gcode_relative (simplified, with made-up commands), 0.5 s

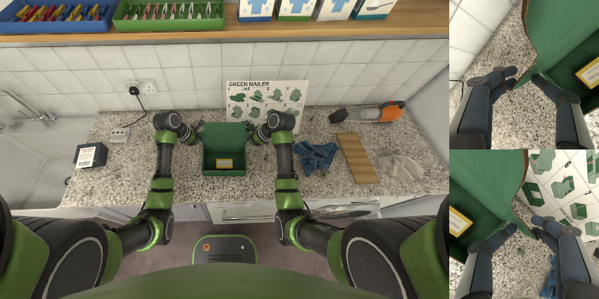R 589 -131 180, 59 9 -81, 64 -65 40, 22, tips 0 -20 146, 12 20 147, -12 19 147. L 591 132 181, 59 -9 -80, -65 -65 -40, 23, tips 0 21 146, 12 -20 147, -12 -19 147. Base. Head 0 60. Camera 101 0 895, 50 0 -87, 0 -100 0

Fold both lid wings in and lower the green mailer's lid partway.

T1 G91 G1 X-20.1 Y3.2 Z-2.8 A1.5 B0.0 C-1.7 S9.3
T1 M100 (thumb) 0.0 4.9 0.1
T1 M100 (index) 0.0 -6.9 0.1
T1 M100 (middle) 0.0 1.4 -0.8
T2 G91 G1 X-20.0 Y-3.5 Z-2.6 A-1.1 B0.5 C1.6 S7.7
T2 M100 (thumb) 0.0 -7.4 0.1
T2 M100 (index) 0.0 6.9 0.0
T2 M100 (middle) 0.0 -1.8 -0.7
